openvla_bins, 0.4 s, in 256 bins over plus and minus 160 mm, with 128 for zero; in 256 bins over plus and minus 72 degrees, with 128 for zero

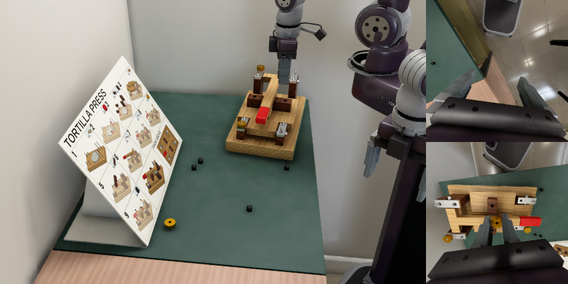R 197 -182 1274, 0 84 55, -6 55 -83, 24. L 347 74 864, 1 83 56, 73 38 -57, 94. Base. Camera 1602, -1 -83 -56

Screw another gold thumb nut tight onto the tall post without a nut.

158 85 181 127 103 111 0 128 128 128 128 128 128 255 128 128 128
